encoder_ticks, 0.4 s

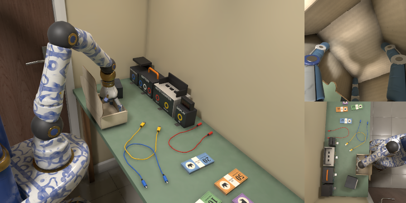R joints 7 13 16 122 -6 46 -86, 423 46 29, 0 -1 -100, -15 99 -1, 138, tips 0 -77 147, 66 38 147, -67 39 147. Torso joints 402. Base. Camera -314 -730 745, 70 49 -52, 60 -80 6
2125,2201,2227,3432,1984,2570,1072,138,0,-77,147,66,38,147,-67,39,147,402,0,0,2048

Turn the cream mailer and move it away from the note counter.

2122,2216,2226,3438,1979,2551,1075,142,0,-81,145,73,44,143,-67,37,146,402,0,0,2048
